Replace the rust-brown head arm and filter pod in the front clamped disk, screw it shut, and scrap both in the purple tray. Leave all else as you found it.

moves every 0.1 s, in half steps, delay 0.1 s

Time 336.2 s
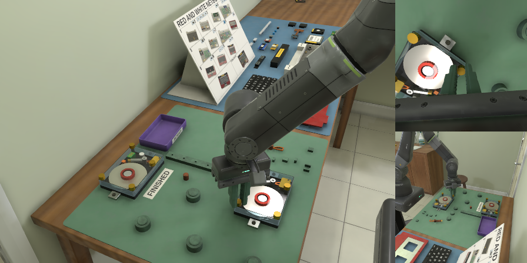C536 R520644380500600500402500480013e568510358

R502498500500622500500
R502498500500622500500
R502498500500622500500
R502498500500622500500
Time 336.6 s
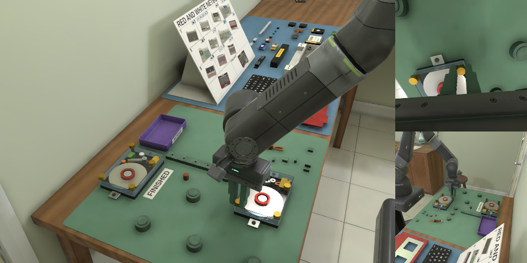C536 R520644380500600500423500564013e568510358

R502498500500614500510
R502498500500572500508
R502498500500528500500
hold
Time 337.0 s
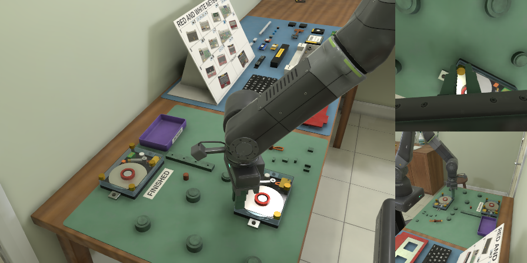C536 R520644380500600500490500599023e568510358

R500498500500492500500
R500500500500450500500
R502500500500404500500
R502500500500382500500
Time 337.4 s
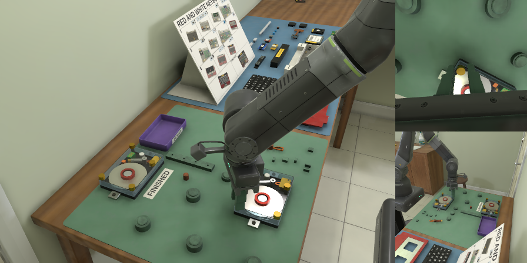C536 R519644380500600500467500594021e568510358

R502498500500380500500
R502498500500380500500
R502498500500378500500
R502500500500378500500
